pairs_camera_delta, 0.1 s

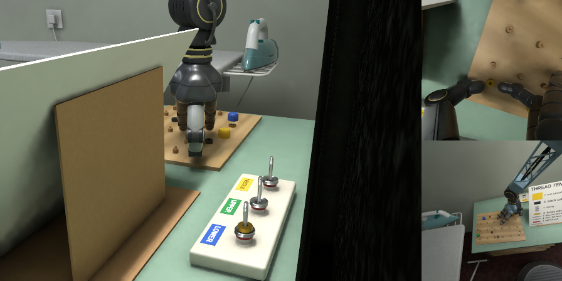R -31 16 835, -2 94 33, -2 -33 94, 25, tips 0 -26 158, 30 122 159, 0 22 160, -30 124 157. Camera 1077, 2 -94 -34

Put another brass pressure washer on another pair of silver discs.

position x=+0 y=+3 z=+1 rotation rx=+0.0 ry=+0.1 rz=-0.1 grip=-8 thumb thumb_x=+0 thumb_y=+4 thumb_z=+0 index index_x=+0 index_y=+3 index_z=-3 middle middle_x=+0 middle_y=-5 middle_z=+0 ring ring_x=+0 ring_y=+1 ring_z=+0
